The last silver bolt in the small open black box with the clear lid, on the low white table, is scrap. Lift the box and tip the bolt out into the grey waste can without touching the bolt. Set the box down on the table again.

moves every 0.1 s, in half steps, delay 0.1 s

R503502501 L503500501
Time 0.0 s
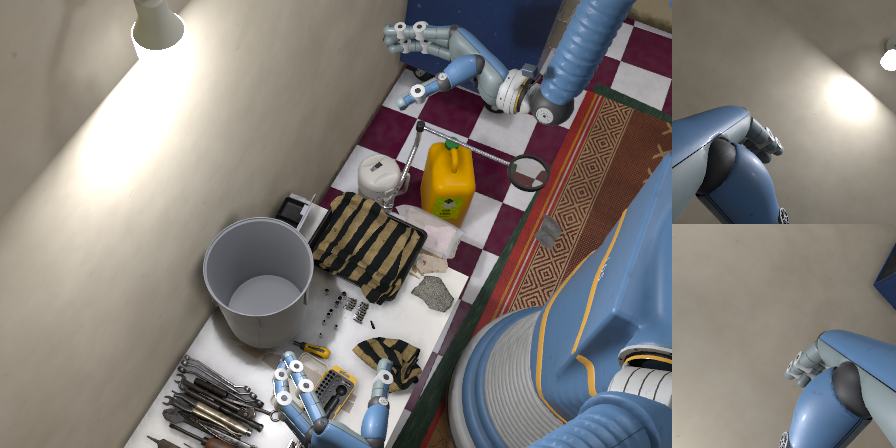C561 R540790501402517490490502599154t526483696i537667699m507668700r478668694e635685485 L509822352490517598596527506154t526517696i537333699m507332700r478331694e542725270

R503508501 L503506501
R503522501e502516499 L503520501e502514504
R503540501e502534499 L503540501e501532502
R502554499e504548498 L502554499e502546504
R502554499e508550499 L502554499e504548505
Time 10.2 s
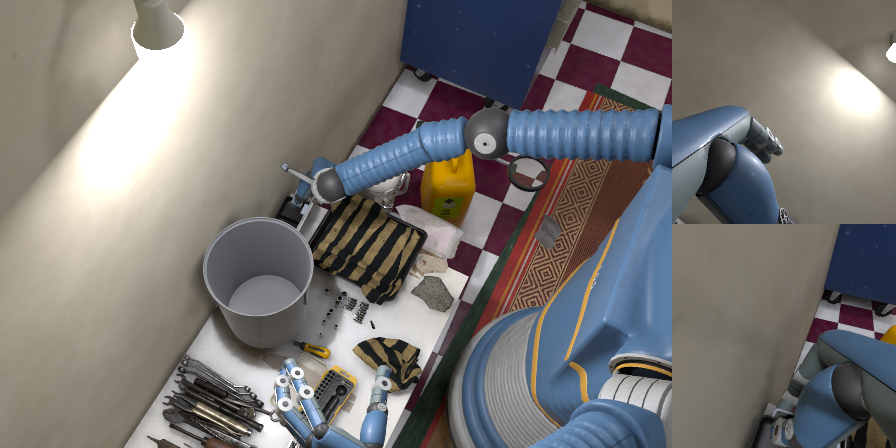C561 R483948515454589494539526588000t527558697i530593699m511570615r482565602e591819479 L509832352490517598596527506154t526517696i537333699m507332700r478331694e543735269

Rt500507498i501492498m500500495r500501496
Rt500506499i501494499m500500495r500501496
Rt500506498m500500495r500501496
Rm500500495r500501496
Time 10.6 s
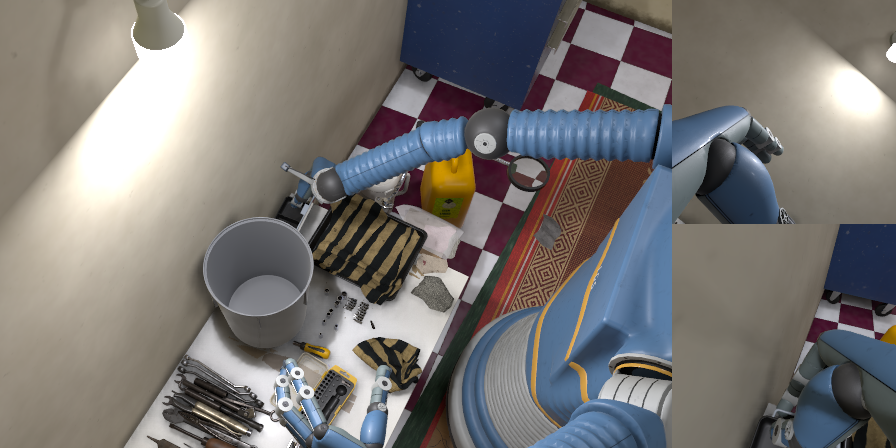C561 R483948515454589494539526588000t527557697i530593699m511570609r482566596e591819479 L509832352490517598596527506154t526517696i537333699m507332700r478331694e543735269

Rt500508497i501492497m500500495r500501496
Rt500506498i501494498m500501496r500502497
Rm500501497
Rm500502498r500502499
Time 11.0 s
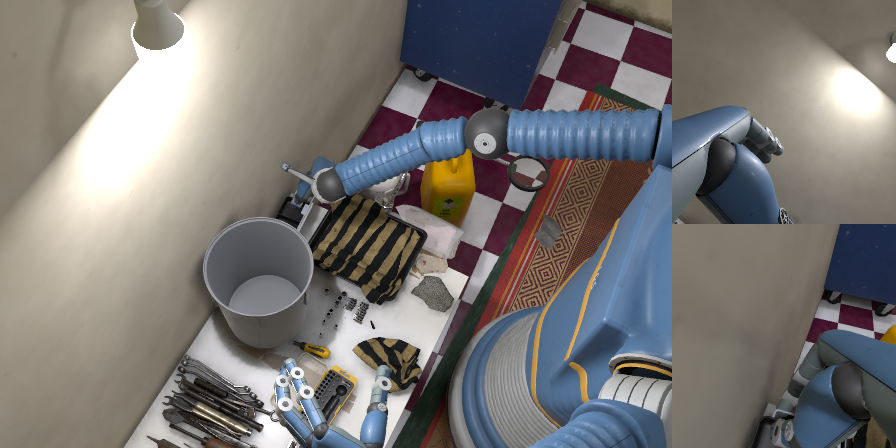C561 R483948515454589494539526588000t527557697i530592699m511571603r482567591e591819479 L509832352490517598596527506154t526517696i537333699m507332700r478331694e543735269

hold
hold
R504500500
hold
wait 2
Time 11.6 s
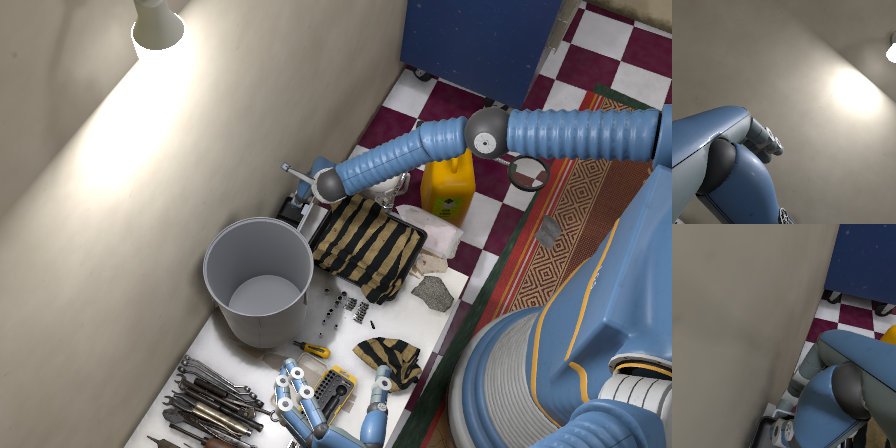C561 R484948515454589494539526588000t527557697i530592699m511572601r482569590e591818480 L509832352490517598596527506154t526517696i537333699m507332700r478331694e543735269

hold
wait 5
R503490503497500503500
R507476506493500505500
R513452510487500505500
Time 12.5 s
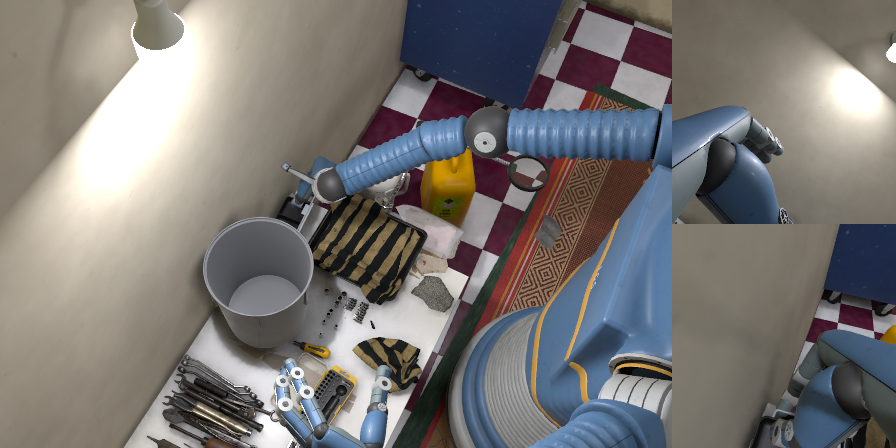C561 R484948515453588494539527588000t527557697i530592699m511572601r482569590e590816482 L509832352490517598596527506154t526517696i537333699m507332700r478331694e543735269

R518430512482498508500t501508498i501493498e499376574
R523412514477498508500t501510497i501491497
R527400517475498508500t502512497i501490497
R526404515478500505500t502513496i502490496
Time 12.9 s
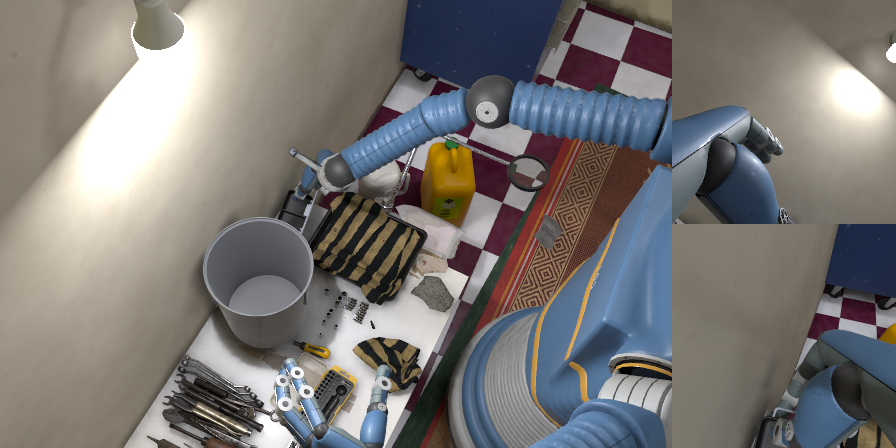C561 R486937517449585486537536586000t526559697i530590698m511572601r482569590e591795494 L509832352490517598596527506154t526517696i537333699m507332700r478331694e543735269

R522416510482500503500t503514496i502488496
R513444505487498501500t503515496i502487496
R508470503
Ri502486495
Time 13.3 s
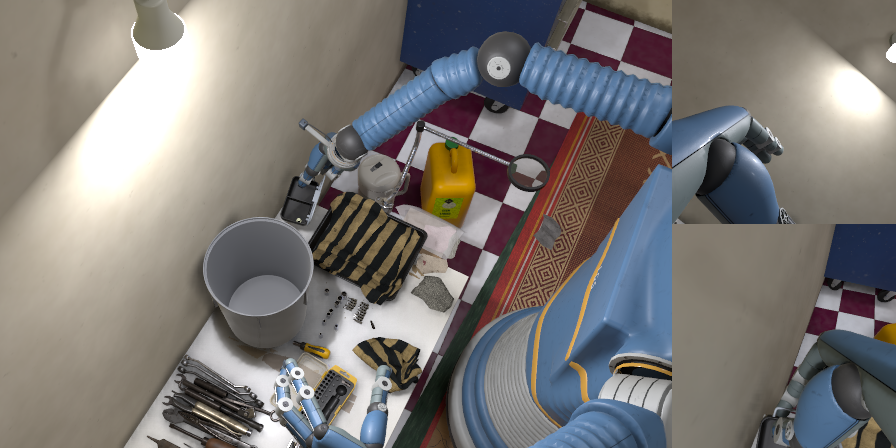C561 R489924518447582479536544582000t526560697i530590699m511572601r482569590e594782502 L509832352490517598596527506154t526517696i537333699m507332700r478331694e543735269

R502498499498500501500t503515495i502485495
R502500499
hold
hold
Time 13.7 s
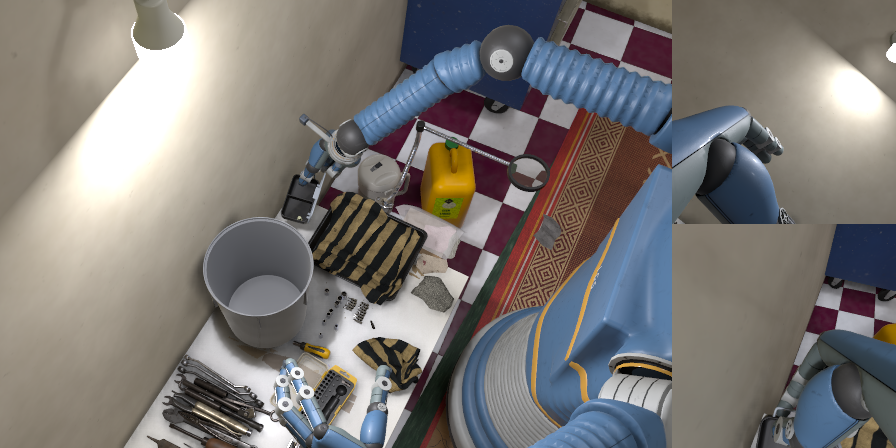C561 R489924518447582478536545582000t525560697i530590699m511572601r482569590e594782503 L509832352490517598596527505154t526517696i537333699m507332700r478331694e543735269

R506480493
R509458485
R516424476500496500500t504516495
R519400468499494498500
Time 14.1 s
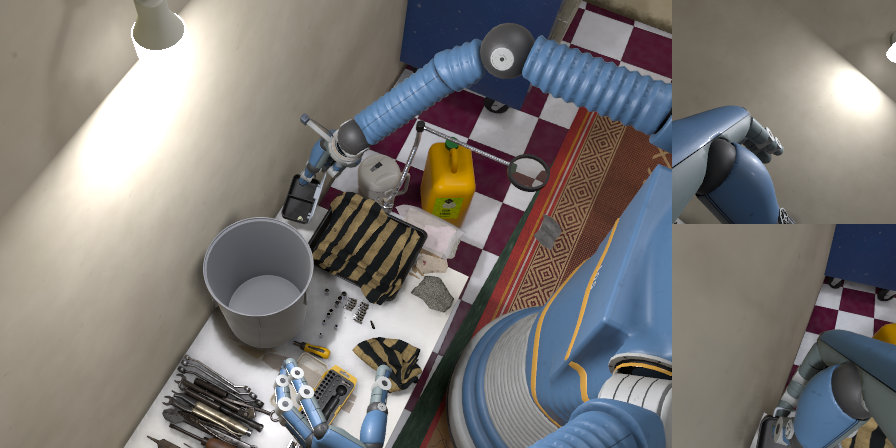C561 R490920517446581478535545582000t525560697i530590699m511572601r482569590e595776503 L509832352490517598596527505154t526517696i537333699m507332700r478331694e543735269

R522380465499488498500e523384508
R521368463499482498500
R515362463499474498500
R510360463497466499500
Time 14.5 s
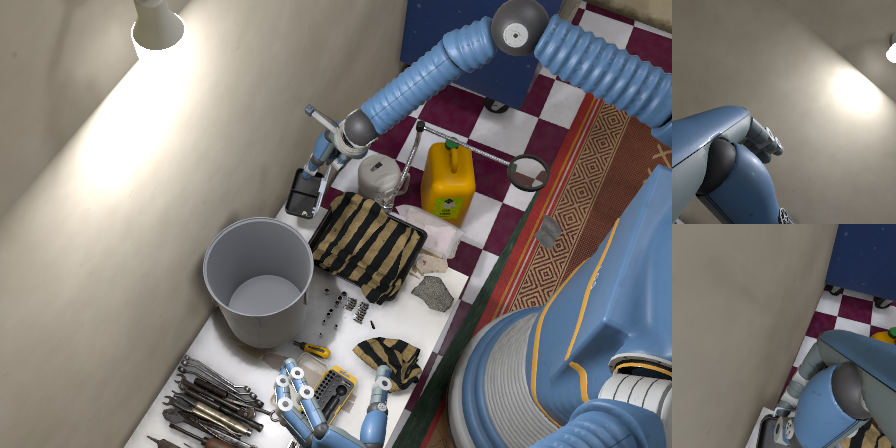C561 R492904512447581476531545584000t526560697i530590699m511572601r482569590e597761503 L509832352490517598596527506154t526517696i537333699m507332700r478331694e543735269

R501366461497458497500
R493374457497452497500
R486388452497450497500
R479402446497448499500
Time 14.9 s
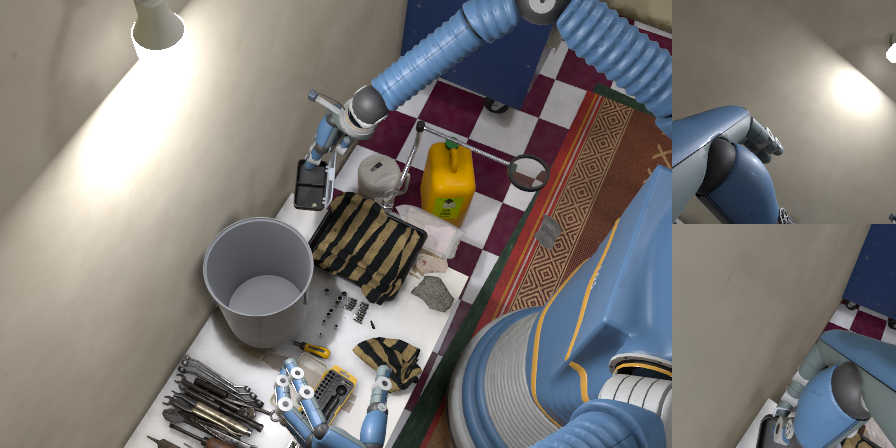C561 R493880504455582464511544589000t526560697i530590699m511572601r482569590e607744510 L509832352490517598596527505154t526517696i537333699m507332700r478331694e543735269

R472414438500448500500
R465424432504450500500e508490503
R461432428510452504500t505516495
R458436422516454506500
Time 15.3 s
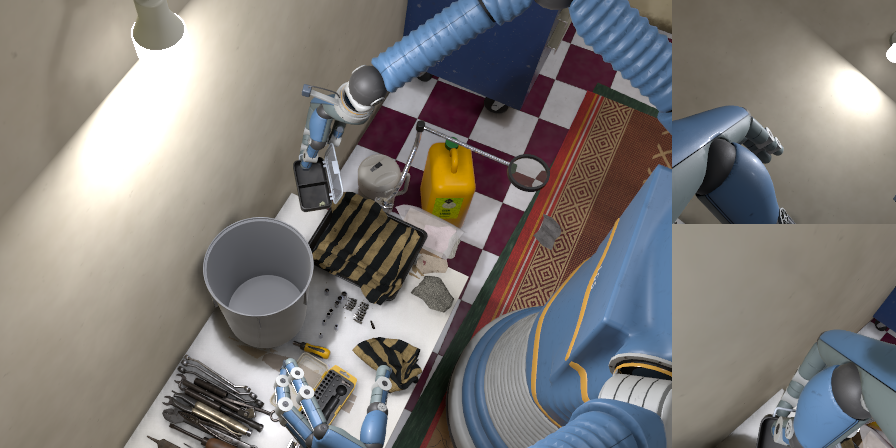C561 R490868495466583455489544589000t526560697i530590699m511572601r482569590e610743512 L509832352490517598596527505154t526517696i537333699m507332700r478331694e543735269

R457442420522458510500
R457446420525460513500
R458452418529462516500
R461456419528464519500
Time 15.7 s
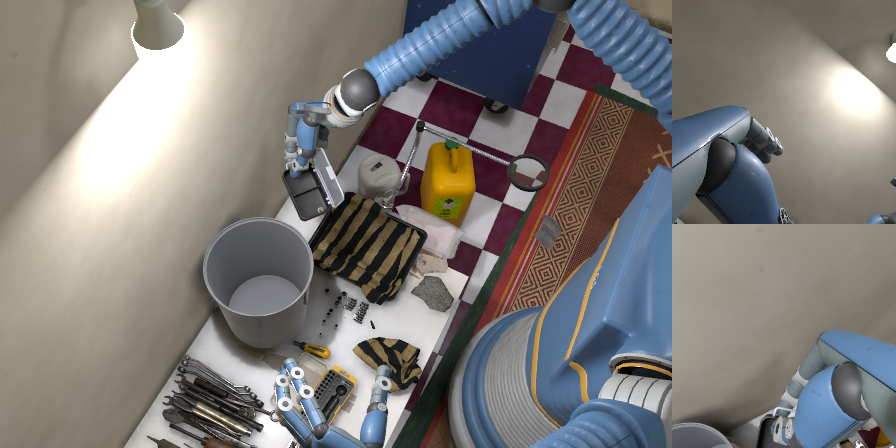C561 R483858483474587457465533588000t526560697i530590699m511572601r482569590e608738506 L509832352490517598596527506154t526517696i537333699m507332700r478331694e543735269

R461458419528466521500e479460420
R461462419527466523500
R459466420526466526500
R459468420524464527500
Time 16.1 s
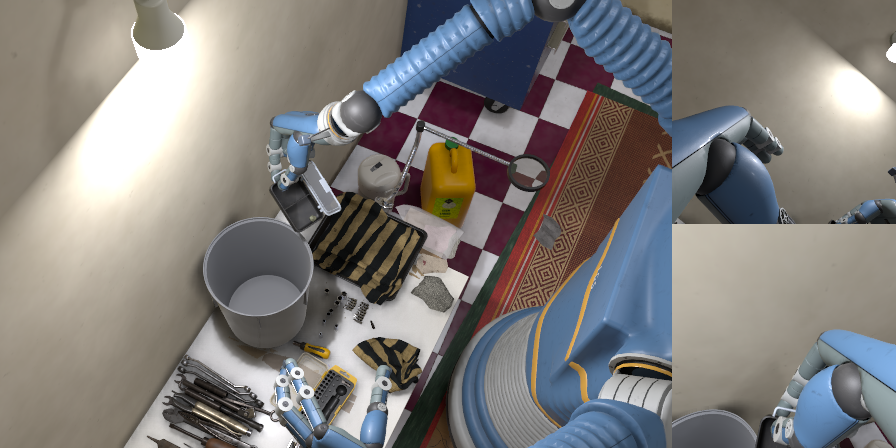C561 R475851469472591468443512581000t526560697i530590699m511572601r482569590e604730490 L509832352490517598596527506154t526517696i537333699m507332700r478331694e543735269

R460470421524464527500
R465472422523464527500
R466474425521466528500
R470476430520468531500
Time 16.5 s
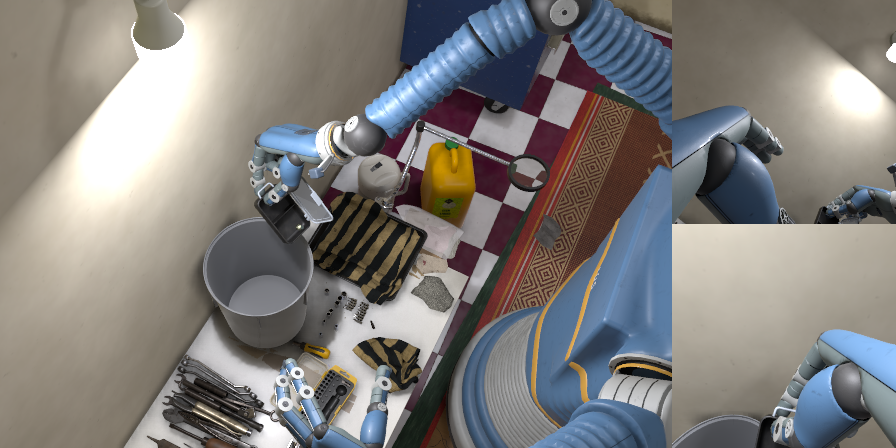C561 R468846456465590475427491568000t526560697i530590699m511572601r482569590e602728481 L509832352490517598596527506154t526517696i537333699m507332700r478331694e543735269

R474478433518468532500
R477478436517470536500
R481476441515474539500
R486478447514478542500
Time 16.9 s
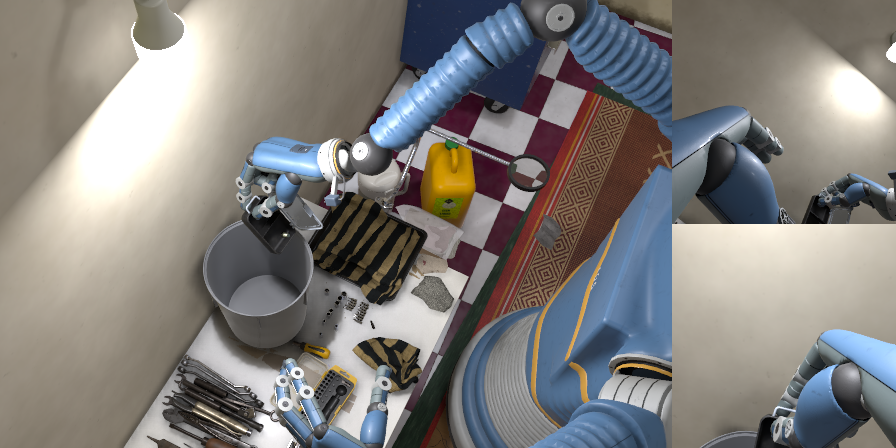C561 R463842446454586478420471552000t527560697i530590699m511572601r482569590e600733484 L509832352490517598596527505154t526517696i537333699m507332700r478331694e543735270

R490478452513482547500
R496480456513488547500
R502484460514492548500e476574521
R509486464514496548500
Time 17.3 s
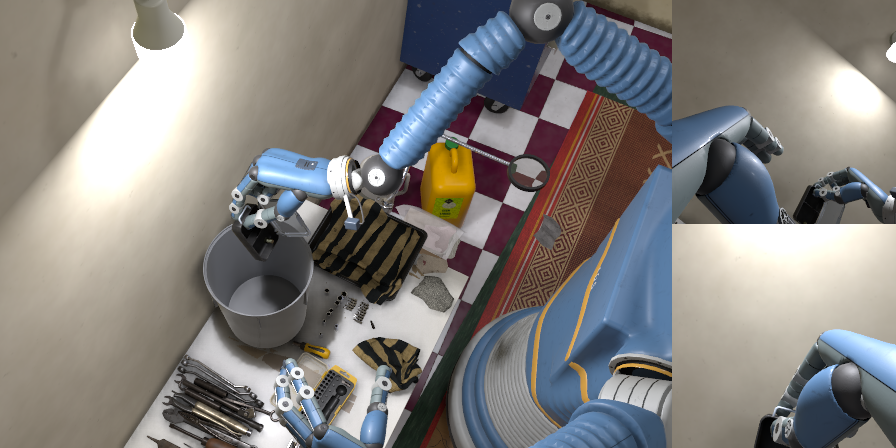C561 R460837437437575481425447541000t527560697i530590699m511572601r482569590e597742489 L509832352490517598596527505154t526517696i537333699m507332700r478331694e543735269

R517492469514498548500
R524496470514498548500
R537502474514498548500
R546510476515500550500
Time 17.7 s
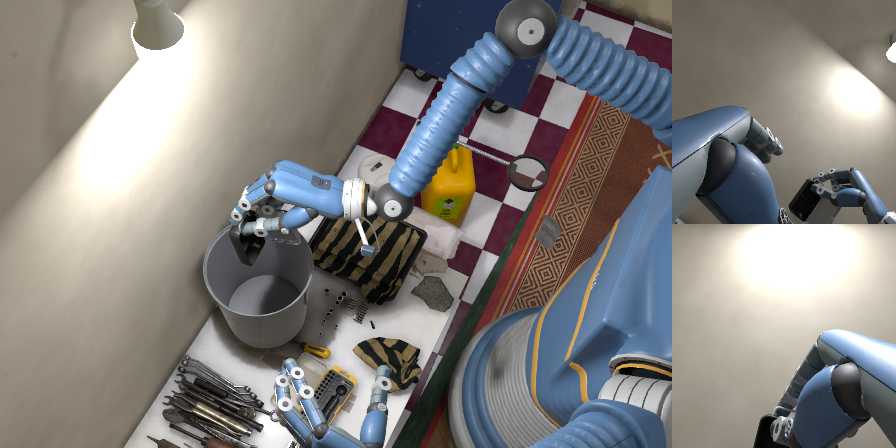C561 R461835433421560486439428534000t527560697i530590699m511572601r482569590e594750488 L509832352490517598596527505154t526517696i537333699m507332700r478331694e543735270

R553514482515500550500
R555520481515500550500
R554522484514500548500
R554528484516500548500e474604463
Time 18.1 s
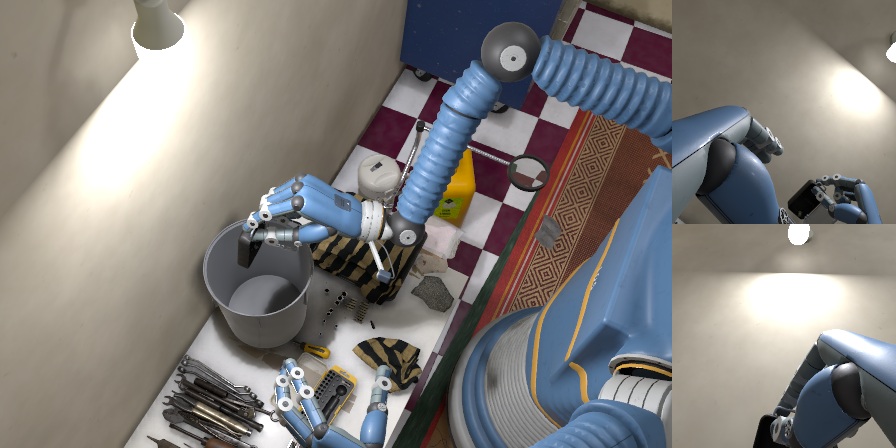C561 R469835429407535490464410526000t527560697i530589699m511572601r482569590e588766482 L509832352490517598596527505154t526517696i537333699m507332700r478331694e543735270

R552530484516500548500e480614474
R548532486515500546500e487618486
R539528490512500538500e495608493
R530524494508500529500e500586500
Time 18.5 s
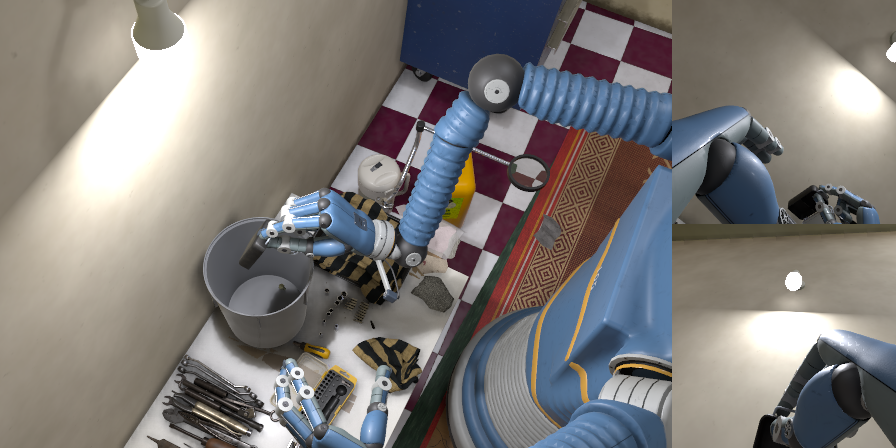C561 R476838426401511492488402517000t527560697i530590699m511572601r482569590e585784479 L509832352490517598596527506154t526517696i537333699m507332700r478331694e543735270

R519516498503500518500e502554499
R512510502e500532500
R506504504500500504500e502512504
R503500503
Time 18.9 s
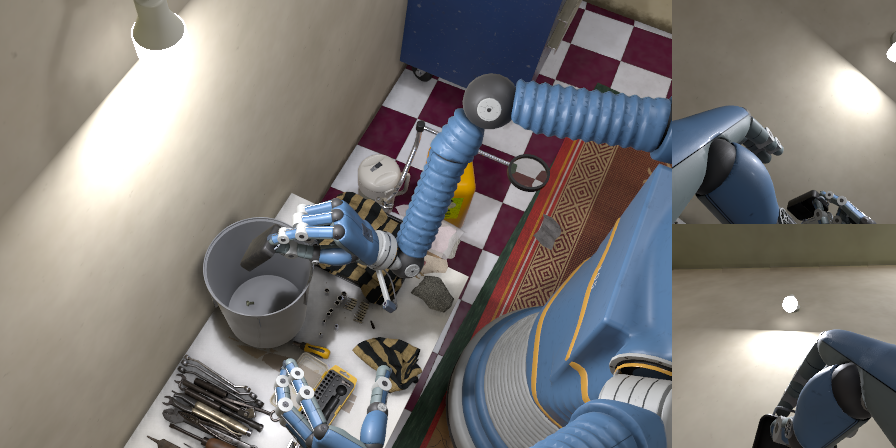C561 R479840425400501492498401514000t528560697i530590699m511572601r482569590e585791479 L509832352490517598596527506154t526517696i537333699m507332700r478331694e542735269

hold
hold
hold
hold
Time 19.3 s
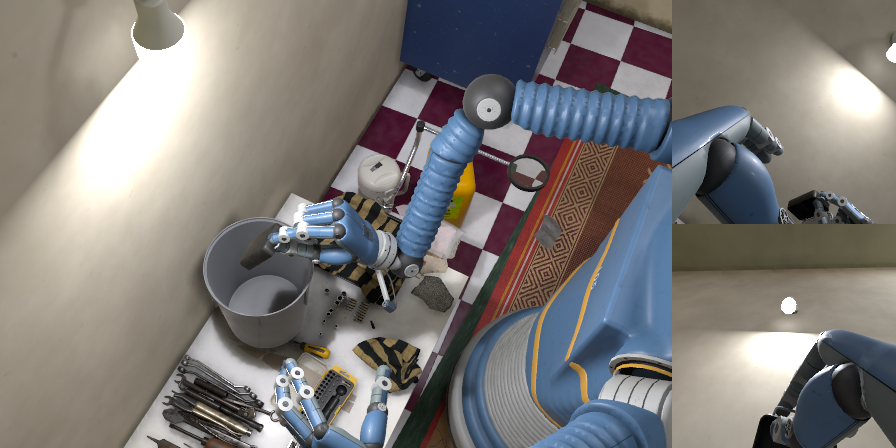C561 R479840425400501492498401514000t528560697i530590699m511572601r482569590e585791479 L509832352490517598596527506154t526517696i537333699m507332700r478331694e543735270

hold
hold
hold
hold
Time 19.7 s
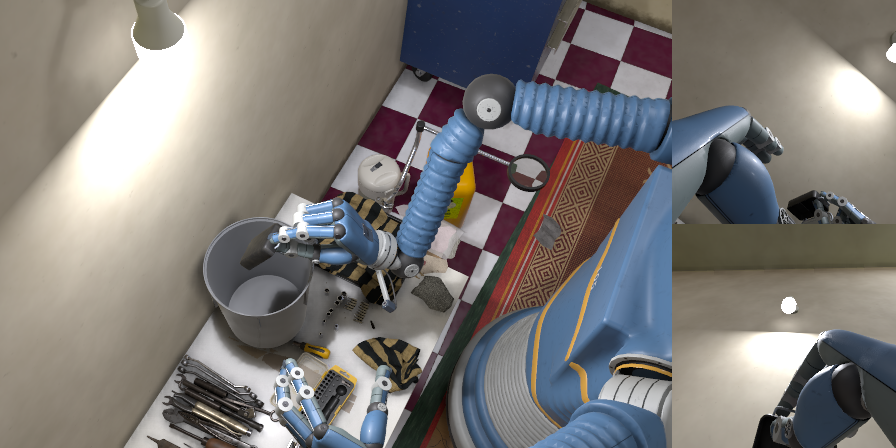C561 R479840425400501492498401514000t528560697i530590699m511572601r482569590e585791479 L509832352490517598596527506154t526517696i537333699m507332700r478331694e543735269

hold
R505498513498502494500e507494527
R508494529495502487500e515488555
R510486544488504477500e523464575
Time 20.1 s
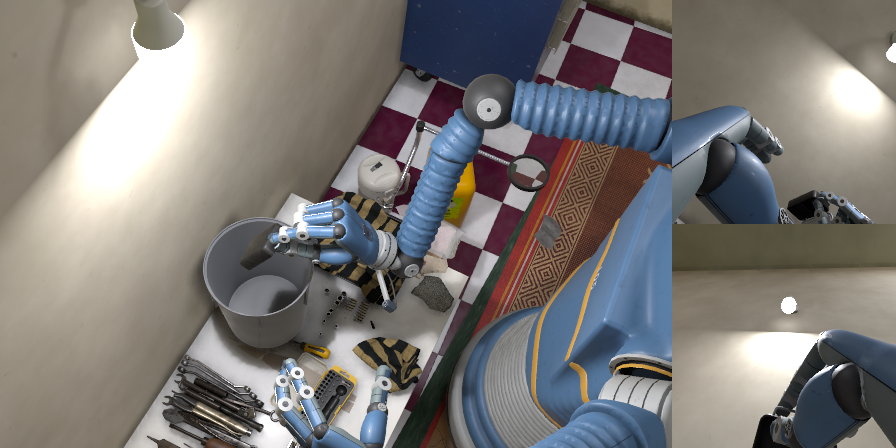C561 R479840425400501492498401515000t528560697i530590699m511572601r482569590e585791480 L509832352490517598596527506154t526517696i537333699m507332700r478331694e543735269

R509480551483506470500
R509474551479506466500
R506476550476508460500
R509480551476512460500
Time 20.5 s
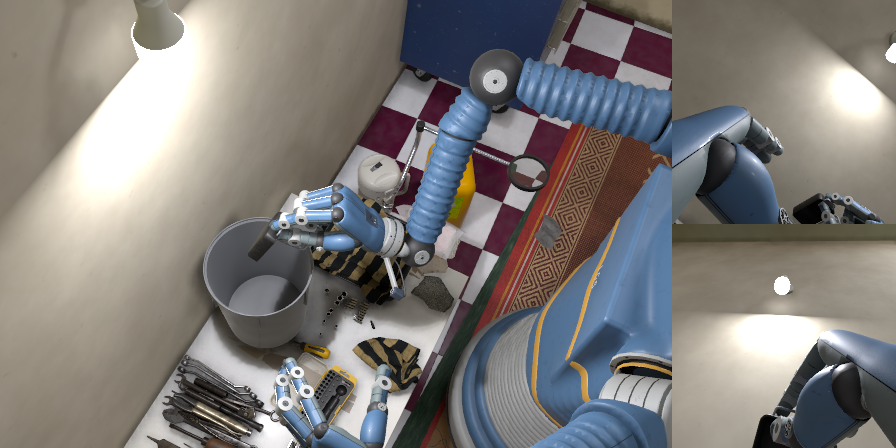C561 R480838433401516495484404523000t528560697i530590699m511572601r482569590e589784491 L509832352490517598596527505154t526517696i537333699m507332700r478331694e542735269

R509478551476516460500
R510484550477520462500e527428538
R512486549478522464500
R511490547476526464500
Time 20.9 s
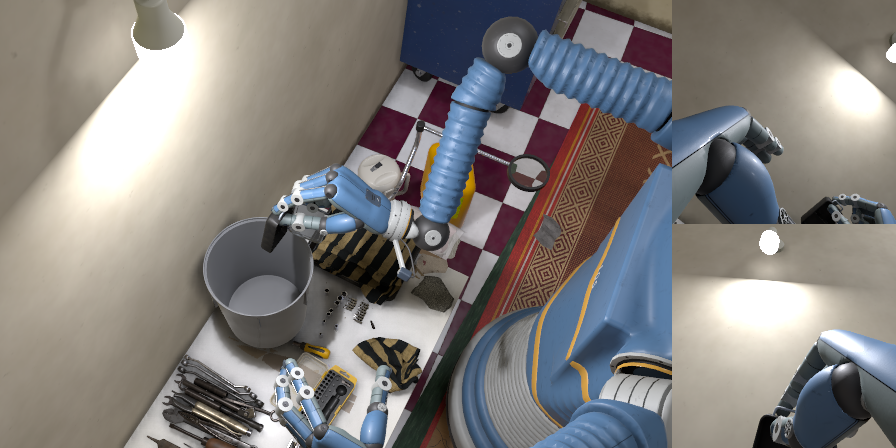C561 R482836442408540500463416540000t527560697i530590699m511572601r482569590e595770502 L509832352490517598596527505154t526517696i537333699m507332700r478331694e542735269

R514492548477528466500
R512496549476530469500
R515500550477532471500
R514504553475532472500
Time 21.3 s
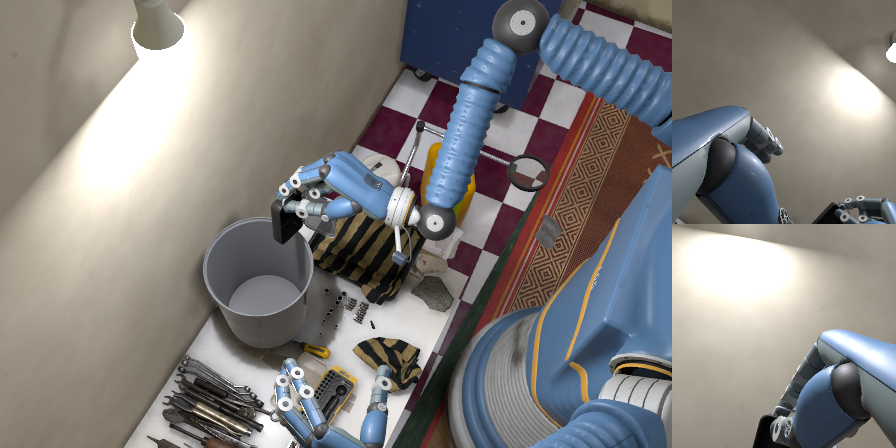C561 R484836451418557507456430557000t527560697i530590699m511572601r482569590e598765507 L509832352490517598596527505154t526517696i537333699m507332700r478331694e542735269

R515508555475534472500
R516510558474534474500
R517514560472532475500
R519518559470532476500e515510526
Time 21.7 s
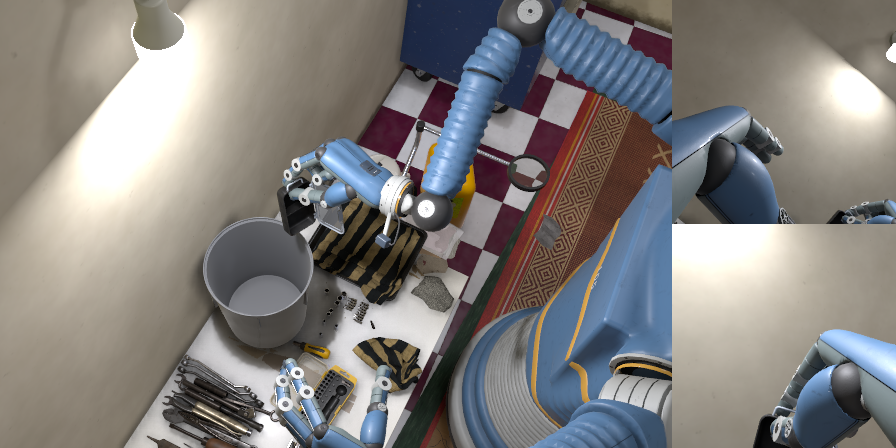C561 R486838459428569511458445572000t527560697i530590699m511572601r482569590e600764509 L509832352490517598596527506154t526517696i537333699m507332700r478331694e542735269

R518522564469532478500e517516530
R518526564469532478500e517518530
R518530564468532481500e517520530
R517534566466532482500e516520528
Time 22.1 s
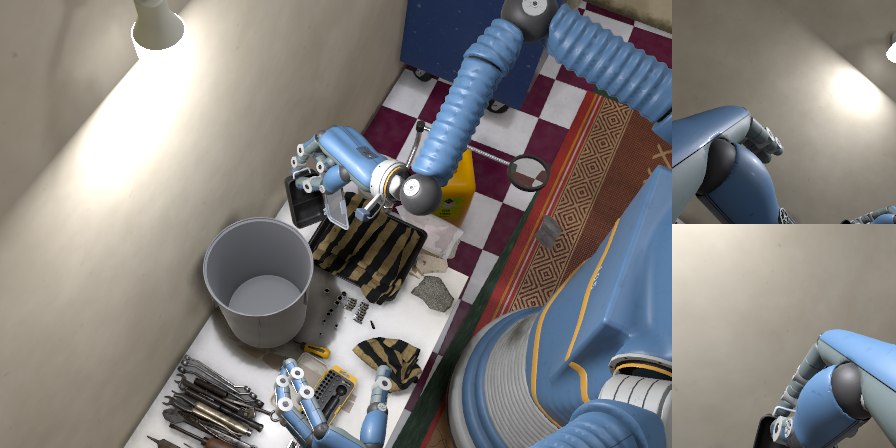C561 R489842468440580510466464587000t527560697i530590699m511572601r482569590e603766514 L509832352490517598596527506154t526517696i537333699m507332700r478331694e543735269

R519540566466532482500e517528530
R518544568465532484500
R517548565465532484500
R517554566464532487500
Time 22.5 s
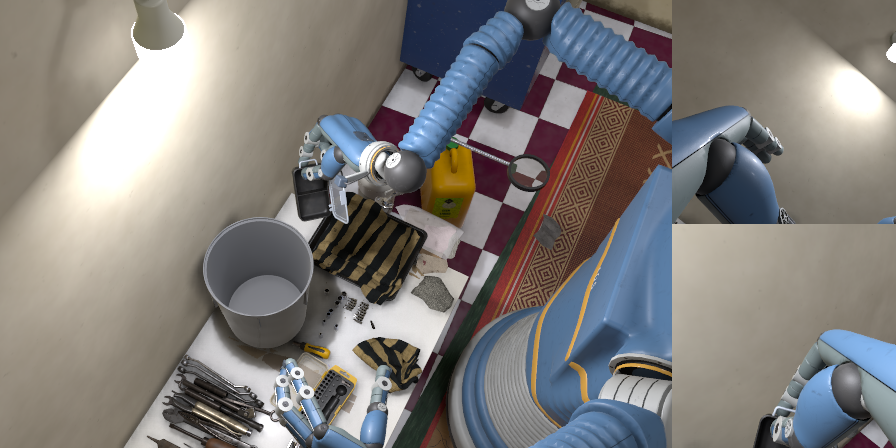C561 R493849480451587502482488598000t527560697i530590699m511572601r482569590e607772520 L509832352490517598596527506154t526517696i537333699m507332700r478331694e543735269

R517558565462530488500
R516564563461530490500
R515568561462530492500
R514574559462532492500e527558532
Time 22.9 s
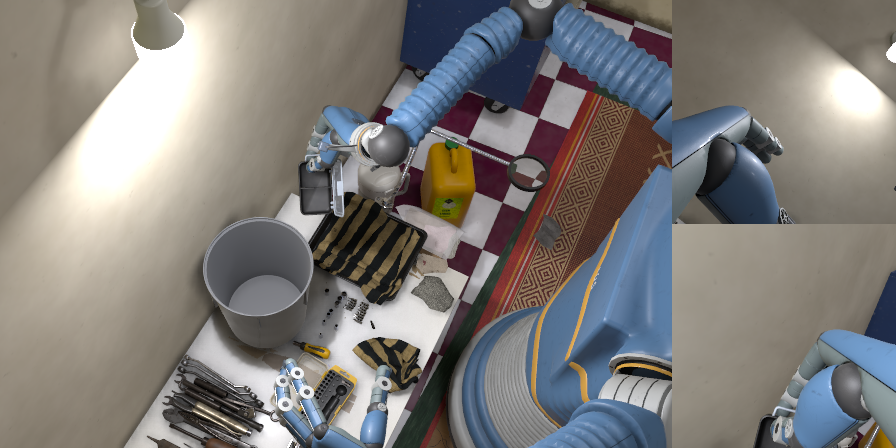C561 R495858488456590493498507600000t527560697i530590699m511572601r482569590e610776524 L509832352490517598596527506154t526517696i537333699m507332700r478331694e543735269

R513578557461532495500
R512588558462532497500
R511598556463532500500
R508612555468536503500
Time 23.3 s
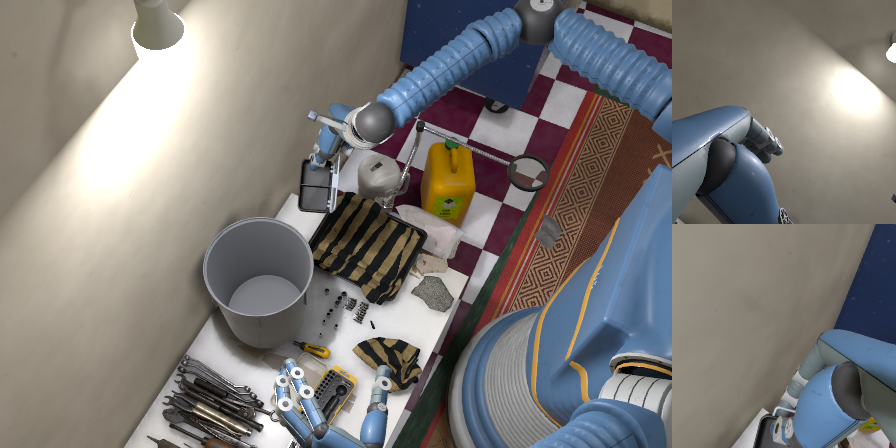C561 R497870497458589481516528595000t527560697i530590699m511572601r482569590e614786529 L509832352490517598596527506154t526517696i537333699m507332700r478331694e542735269

R502622551476538504500
R495634544485536506500e493582483
R485638537494532507500
R478642531501524506500
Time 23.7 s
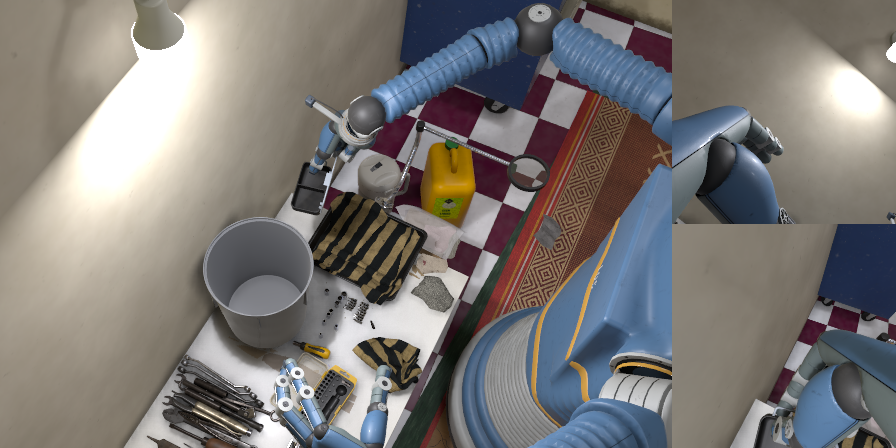C561 R497889505452585476534543584000t527560697i530590699m511572601r482569590e616797531 L509832352490517598596527506154t526517696i537333699m507332700r478331694e542735269

R470640528504518505500
R464640524503512503500
R461638521
R464634517e465578422
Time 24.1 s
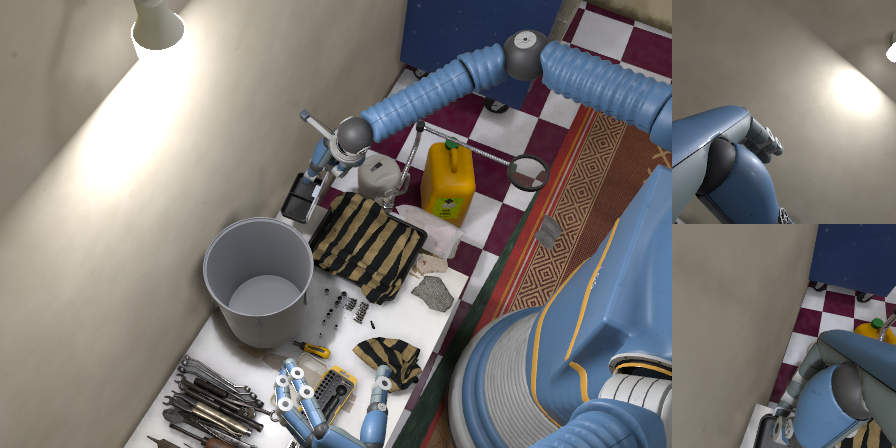C561 R491914510449584481543544579000t527560697i530590699m511572601r482569590e610813520 L509832352490517598596527506154t526517696i537333699m507332700r478331694e543735269

R467628514e467578416
R476612510
R481594506
R488574503
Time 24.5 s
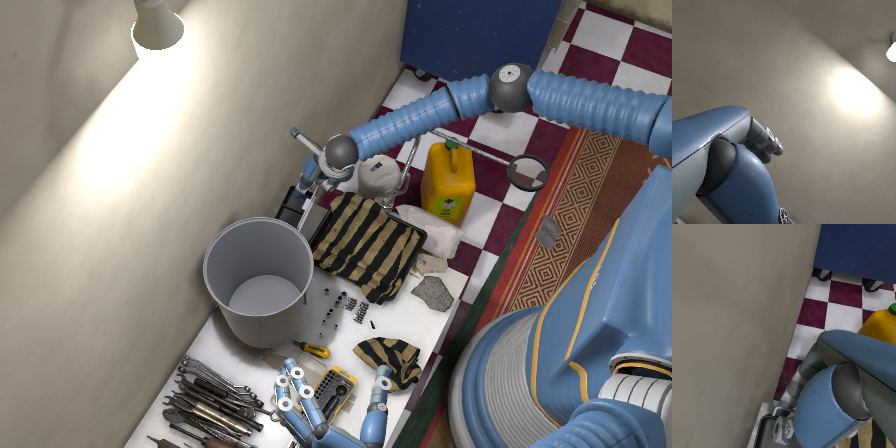C561 R486935513449584481544544578000t527560697i530590699m511572601r482569590e606824508 L509832352489517598596526506154t526517696i537333699m507332700r478331694e543735269

R492560501
R496546500
R499536498
R500520500
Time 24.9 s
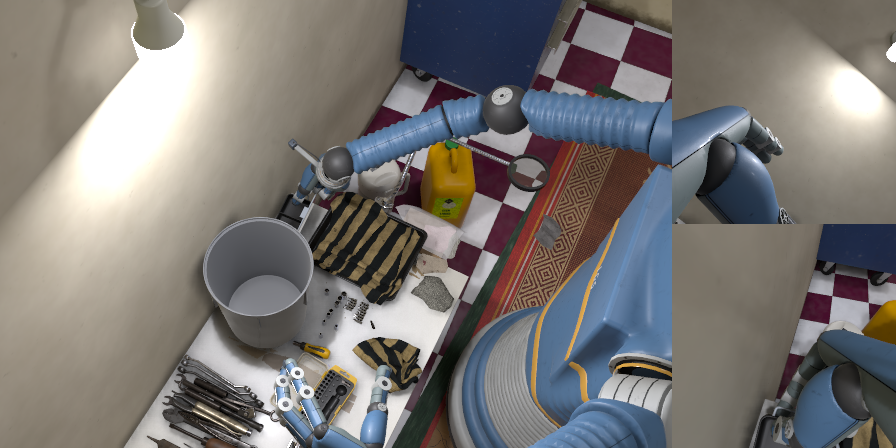C561 R484945513448583482543544579000t527561697i530590699m511572601r482569590e604830501 L509832352490517598596527506154t526517696i537333699m507332700r478331694e543735269

Rt503512497i502487496
Rt502506499i501493498m500500499r500500499
R502502499t502503499i501494498
Rt501504499
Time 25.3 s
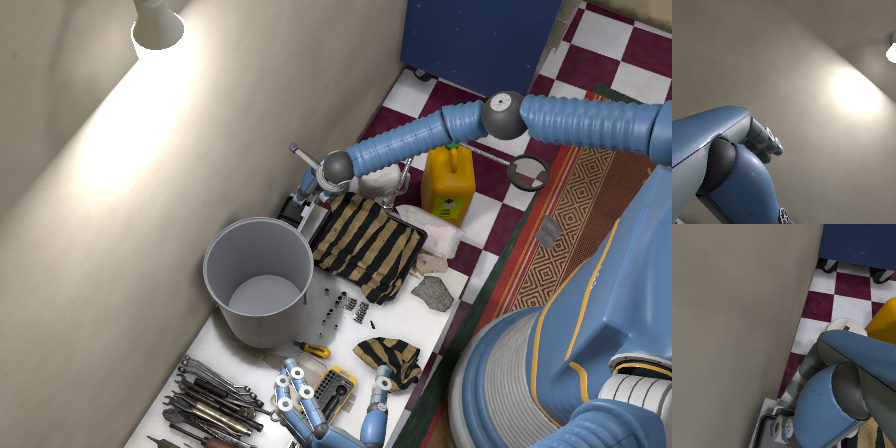C561 R484947513447583482543544579000t528560697i530591699m511573601r482569590e604830500 L509832352490517598596527506154t526517696i537333699m507332700r478331694e543735269

Ri501494498
Rt500503499i500497499
Rt500501500i500501500
Rt500499500i500502500
R500498500t500497500i500503500
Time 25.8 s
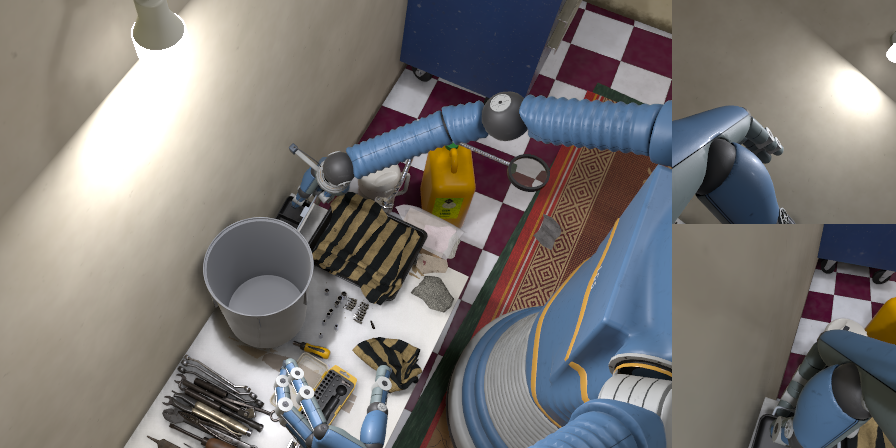C561 R484947513448583482543544579000t528559697i530592699m511572600r482569589e604830500 L509832352490517598596527506154t526517696i537333699m507332700r478331694e543735269

Rt500496500i499503500
Rt500491500i499509500m500500503r500498504
Rt499489500i498512500m500498511r500498508
Ri498513500m500498507r500498508
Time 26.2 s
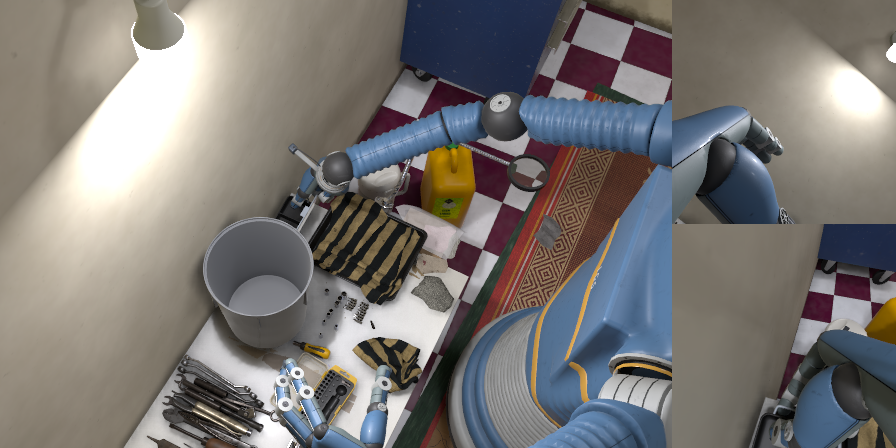C561 R484947513448583483543544579003t528555697i529596699m511572601r482569590e604830499 L509832352490517598596527506154t526517696i537333699m507332700r478331694e543735269

Rt499495501i498510501m500498511r500499509
Ri499508501m499502506r500499508
Ri499507501m499502506r500500503
R503504503i499506501m500500504r500500504
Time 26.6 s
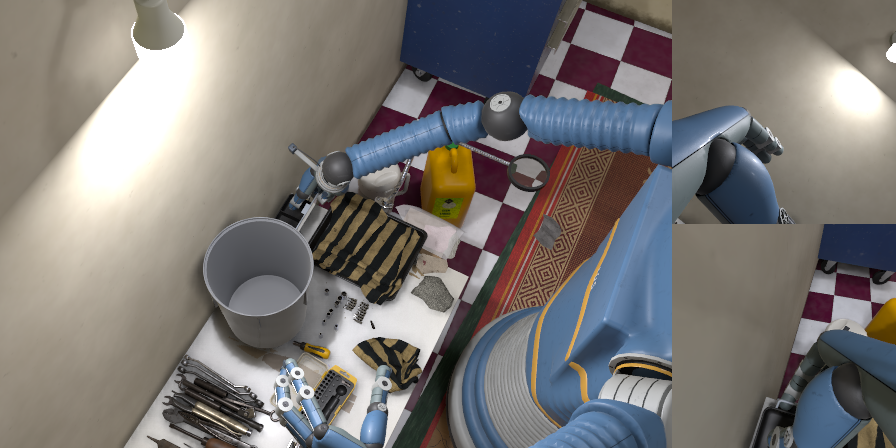C561 R484946513447583483543544579017t527546698i528606699m511571614r482566603e603830499 L509832352490517598596527506154t526517696i537333699m507332700r478331694e543735269

R504502505m500500503r500499504
Ri499505502m500500503r500498504
R507500506m500500503
R507500506r500499501
